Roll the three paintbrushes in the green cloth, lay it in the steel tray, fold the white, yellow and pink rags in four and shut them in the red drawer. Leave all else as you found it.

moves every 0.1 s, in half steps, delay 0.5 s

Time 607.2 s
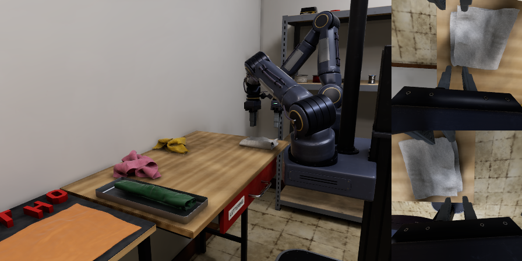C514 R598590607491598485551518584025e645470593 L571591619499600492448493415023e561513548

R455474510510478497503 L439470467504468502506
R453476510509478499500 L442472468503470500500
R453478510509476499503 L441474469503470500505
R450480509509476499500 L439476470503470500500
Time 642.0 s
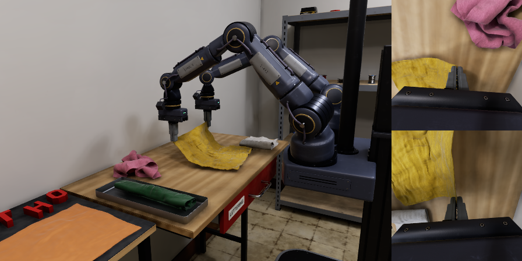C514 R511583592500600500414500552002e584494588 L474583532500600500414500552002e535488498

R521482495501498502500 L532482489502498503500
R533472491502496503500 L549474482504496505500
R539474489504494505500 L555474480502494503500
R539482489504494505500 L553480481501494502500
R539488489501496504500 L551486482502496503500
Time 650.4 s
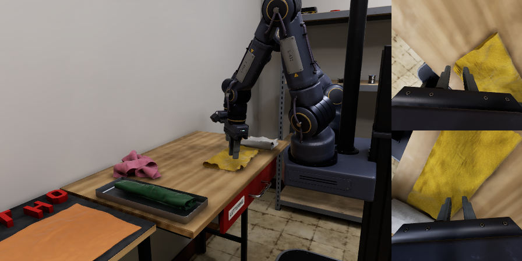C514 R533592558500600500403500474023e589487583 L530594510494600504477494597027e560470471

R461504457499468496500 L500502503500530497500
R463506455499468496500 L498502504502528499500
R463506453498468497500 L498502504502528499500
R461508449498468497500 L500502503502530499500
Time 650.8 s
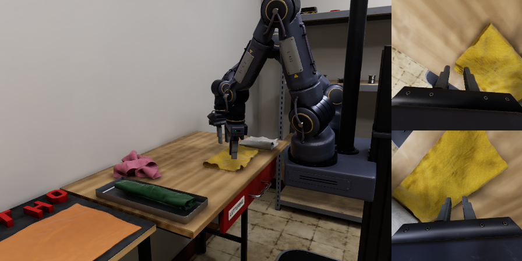C514 R524593550504600500413504452023e581494579 L530594510496600506499494600030e559471470

R462510448499468496500 L498504501500530497500
R463510445499466496500 L497504502500530497503
R464510447499468496500 L498504504502528499500
R467512447499470496500 L498504504502528499500
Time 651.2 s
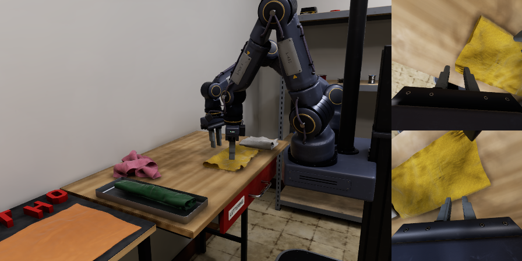C514 R516594542508600501425507434023e574501575 L529594510499600507519493598030e557472470

R481508467499482498500 L500502503500518500500
L501500502
hold
R504498502500500500500
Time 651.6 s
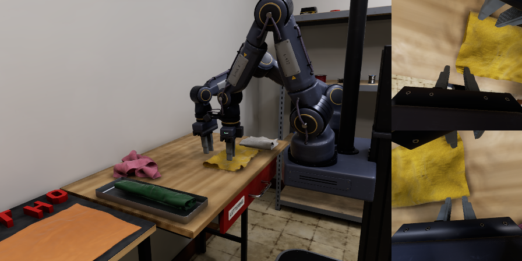C514 R508596531511599502444508418023e567512565 L528595511503600508540492591030e554473470

R503498500
hold
hold
hold
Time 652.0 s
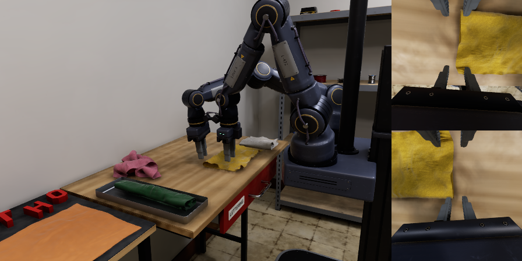C514 R503598523513599504456509411023e563521556 L528596511504600508552491585033e552474470

hold
hold
hold
R502498503
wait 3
R513514508500504500500
R522528516500510500500
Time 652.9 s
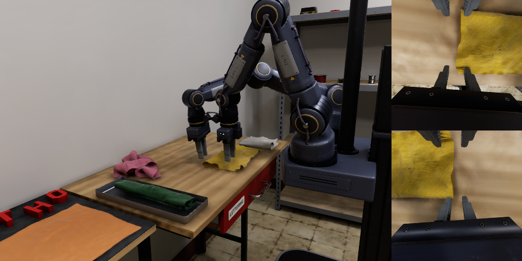C514 R503598523513599504456509410023e563521556 L528596511504600508552491585033e552474470

R521530519498512501500
R515526511498510501500
R509526506500508500500
R504522502
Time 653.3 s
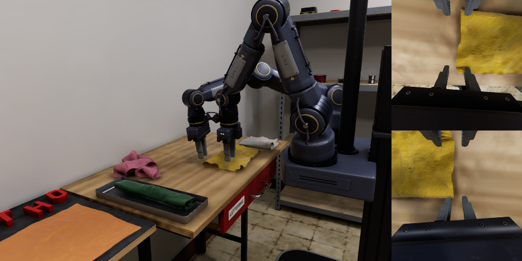C514 R503598524513599504456509411023e563521556 L528596511504600508552491585033e552474470

R503516500
R503512500
R503506500
hold
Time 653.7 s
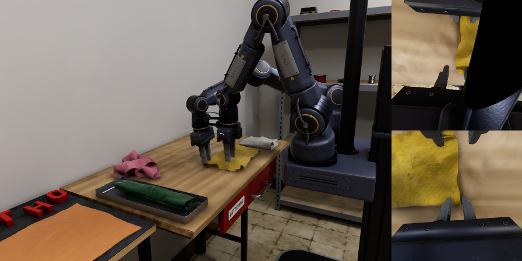C514 R507605527514599502449509414023e563520561 L528596511504600508552491585033e552474470

R503498500500500500494
hold
hold
hold
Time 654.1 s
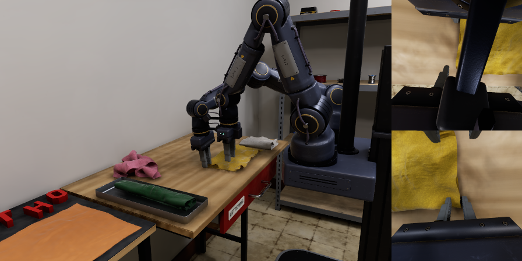C514 R507609527514599502448509415023e563522561 L528596511504600508552491585033e552474470

hold
hold
R503498500500500500496
hold
hold
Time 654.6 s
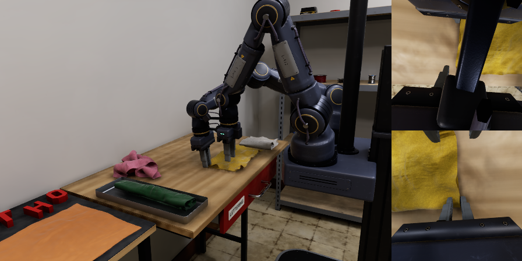C514 R507609527514599502448509415017e563522561 L528596511504600508552491585033e552474470

hold
R502498499500500503495
hold
R503500500500498500497
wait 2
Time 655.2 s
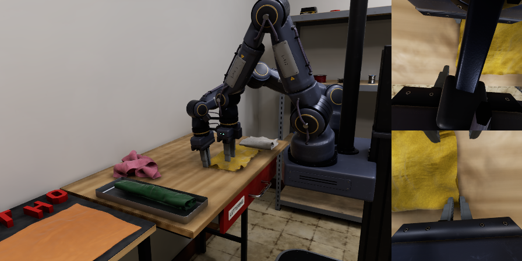C514 R507608527514599502448509415013e563522561 L528596511504600508552491585033e552474470

hold
R505492504498500501497
R507478507 L503498500502500499503
R510472510
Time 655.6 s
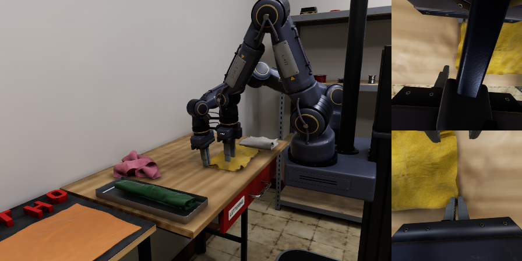C514 R506608527513599502449509415005e563521561 L528596511504600508552491585033e552474470

R510466510498500501500 L504498499502500499504
R512466513496500501500 L506500501503500498500
R513466518494500502504 L507504503504500499500
R514466522 L507506507504500499500
R515468521497500502500 L510508507503500498500
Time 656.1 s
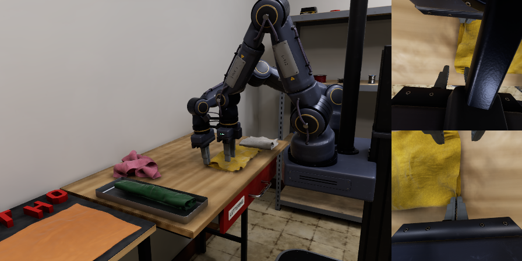C514 R507606528513599502449508414002e564519562 L528596511505600508552491585033e552474470

R511480512
R505492504
hold
R503498500
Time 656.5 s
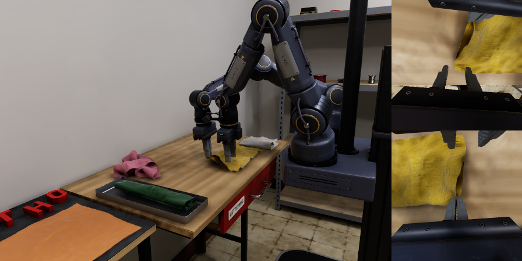C514 R509599531512599499449505414002e566513567 L528597511506599511551488585037e552474469

hold
hold
hold
L502510503502500499503
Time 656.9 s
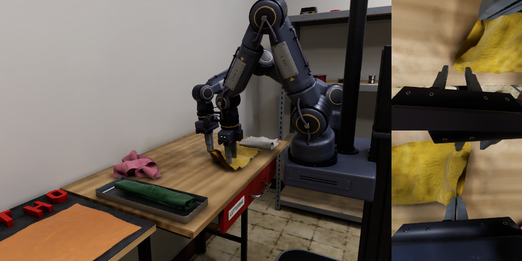C514 R511595533511599498449504414002e569509570 L529598512507599512551486585037e551475469

L503522508503500498500
L501526509503500498500
L502524506504500499500
L502522503
L504520502
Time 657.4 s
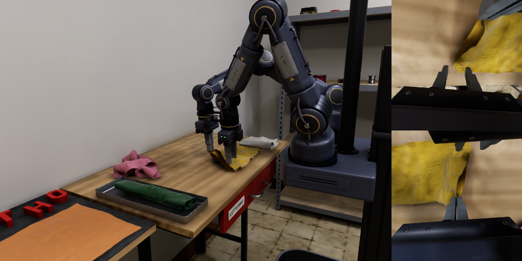C514 R511595533511599498449504414002e569509570 L529598512507599512551486585037e551475469

L504518502
L502516503500500500494
L504510502
L502504503500500500493
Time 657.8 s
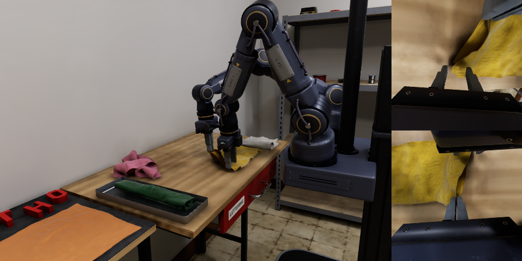C514 R511595533511599498449504414002e569509570 L529604514508598515551483584040e545477472

L505502506500500500493
L505500506
L505500506500500500493
L506500505
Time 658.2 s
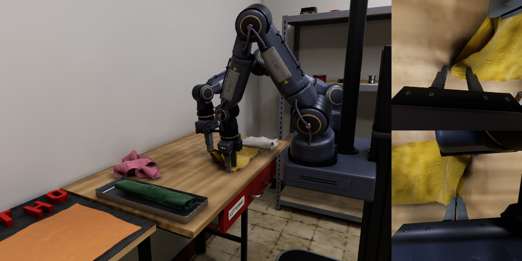C514 R511595533511599498449504414002e569509570 L529608514509598515551483584039e542480475

L506500505501500502493
L506500505
L505500504500500500495
L505500504
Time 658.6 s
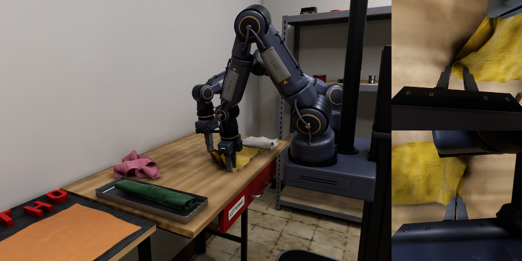C514 R511595533511599498449504414002e569509570 L530608515509599515551483584021e541480476

L504500502500500500497
hold
L503502500
hold
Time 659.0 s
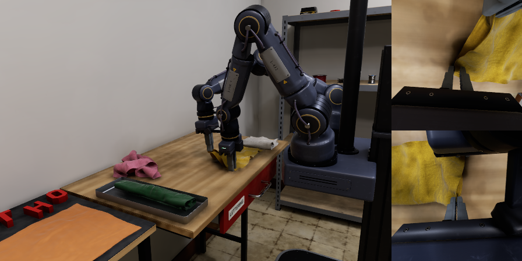C514 R511595533511599498449504414002e569509570 L530609516508598515551483584006e541480477

L503502500500500500497
hold
L503498500
L506480505495500504504
R504496502 L508462511491500504500
R506492505 L512454516489500505500
R505492506 L513454518490500507500
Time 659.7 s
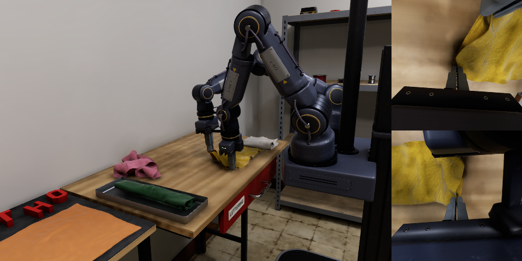C514 R511595533511599498449504414002e569509570 L531608516508598515551482584002e541480477

R507490510498500501500 L514456519492500506500
R511486512 L516462523494500505500
R513482518497500502500 L517464527492500503500
R516480523 L520466530492500503500
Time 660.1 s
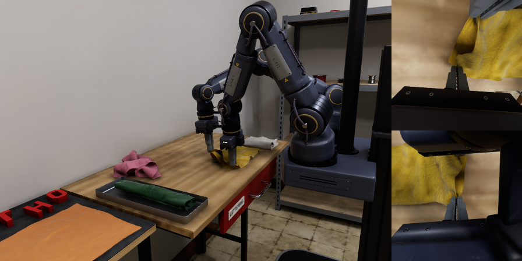C514 R511594534511599498449504414002e569509571 L532603518506599511551487585002e545477478

R517474527497500502500 L522468534494500505500
R517474527 L522472531494500505500
R513484518 L515484521
R507494507
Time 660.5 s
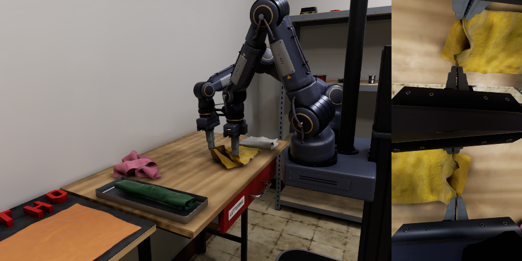C514 R512592536510599497449503414002e570507573 L535594522502600505552494585002e554473478

hold
L502498499
hold
hold
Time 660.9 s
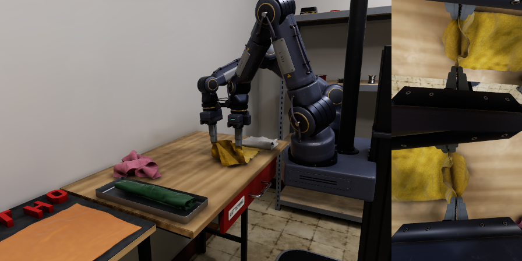C514 R515587541509599495449500414002e574502578 L539588529499600500552500586002e558471480

hold
hold
R512476521497500502500 L513480518498500501500
R525456541495500504500 L524460537495500504500
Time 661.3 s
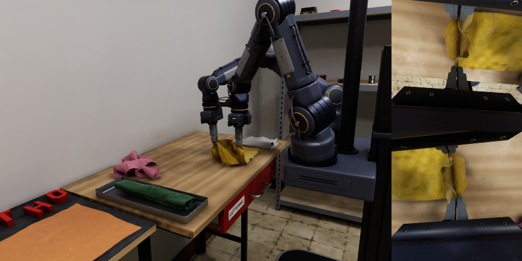C514 R516587541509599495449501414002e575501579 L539588529500600500552500586002e558471481

R532452551495502504500 L530458548494500505500
R531464549494500502500 L530468545495500504500
R528474549494500502500 L530478545495500504500
R531484549494500502500 L530486545495500504500
R532498551494500505500 L528498546492500503500
R532508551494500505500 L528508546492500503500
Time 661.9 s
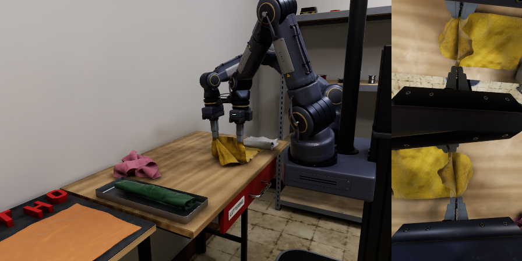C514 R518582546508599493449498414002e579497584 L541584533499600499552502586002e560470481

R531518549492500503500 L528518546494500505500
R529524550492500503500 L527524544494500505500
R528530549492500506500 L526526543494500505500
R527530544492500506500 L525528538494500505500
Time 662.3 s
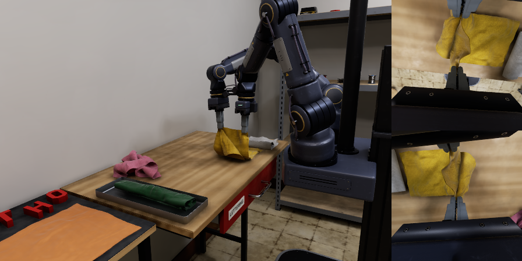C514 R524577557506599489448494415002e588492593 L547579543496600495551507585002e562470487

R525530538494500505500 L523528535494500505500
R523530538494500505500 L520528535494500505500
R520532535494500505500 L518530532494500505500
R521534532495500504500 L518532529494500505500
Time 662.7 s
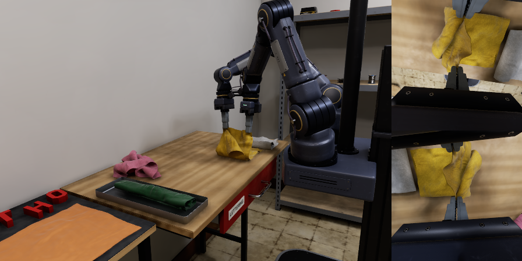C514 R531581568503599483449487415002e596491602 L553582553493599489551513585002e564472501

R517536527495500504500 L517532527495500504500
R515536524494500505500e505516521 L514530522495502504500e503528542
R508522514 L508518511
L502506503
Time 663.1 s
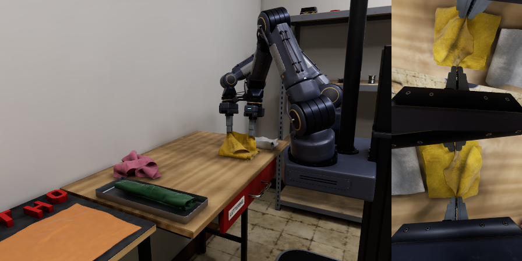C514 R536588578498597477449479416002e603493611 L558589563489598483550521584002e567478518

hold
L500498497
R502498499
hold
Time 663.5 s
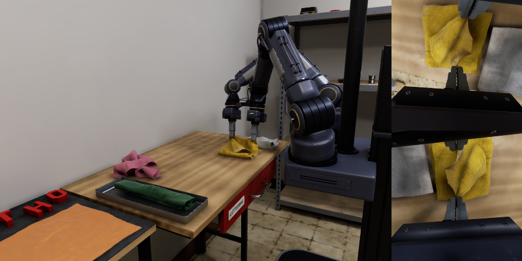C514 R540596584496596473450474417002e605495616 L561596568486597478550526583002e568484526

R500498497
R499498496
hold
hold
hold
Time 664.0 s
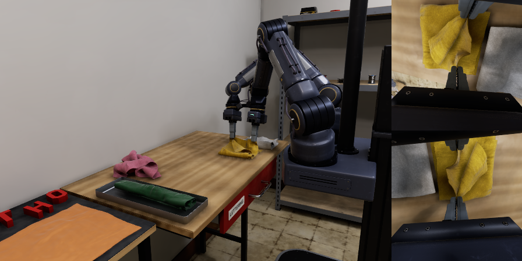C514 R540596584495596473450474417002e605495616 L561597568486597479550525583002e568484526

R505510506 L505510506498498501500
R509522516498500501500 L511522515497498502500
R510526517 L513526518495500504500
R511524515498500501500 L511522515495502504500
R510522510 L508520511
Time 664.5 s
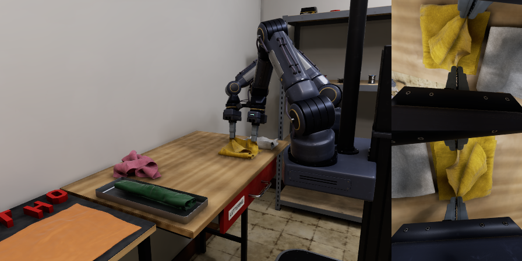C514 R540596584495596473450474417002e605495615 L561597568486597479550525583002e568484526

R507520510 L507520510498500501500
R506516508500500500500 L506516505
R506512505 L504512502498500501518
L503506500
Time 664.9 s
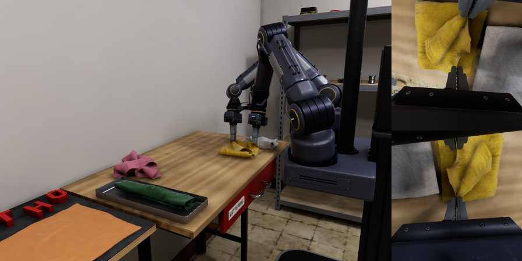C514 R541600587495596472450473418002e605497618 L563600571485596476549528582002e570487531

R502502499
hold
hold
hold
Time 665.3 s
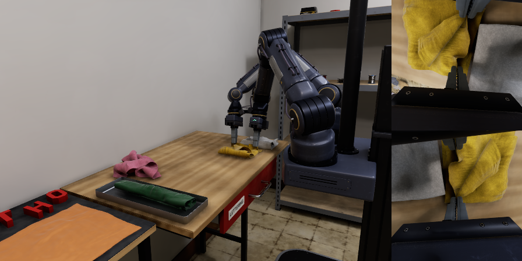C514 R542605589495596471450473418002e605499620 L565605574484595474549530581002e572491536

hold
hold
hold
hold
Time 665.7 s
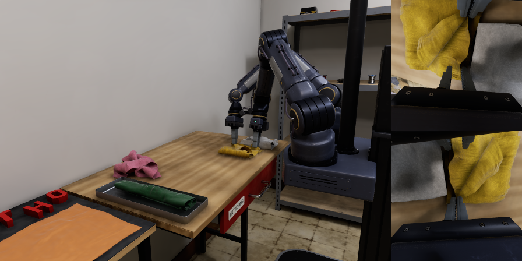C514 R543606590495596471450473418003e605500620 L565606574484595474549531581020e572492537

L499498498
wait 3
L506484501503500498500
L510470503508500497503
L507466503509500496500
L502470499508502494500
L493472490508512494500
L487472482511524495505
